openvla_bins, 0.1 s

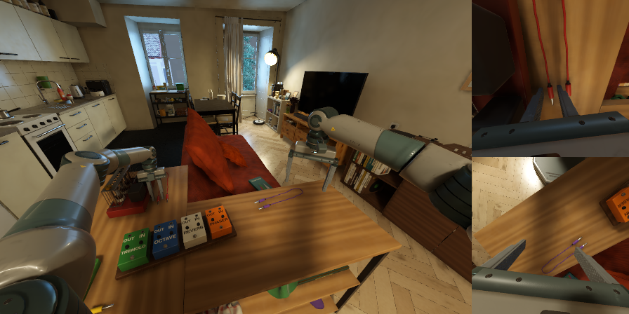R 278 104 631, 0 87 49, -90 -21 37, 128. L -434 226 877, 7 95 30, 94 -17 30, 35. Base. Head 25 29. Camera 646, 0 -87 -50

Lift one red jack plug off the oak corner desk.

128 128 128 128 128 128 255 128 128 128 128 128 128 0 128 128 128 128 128
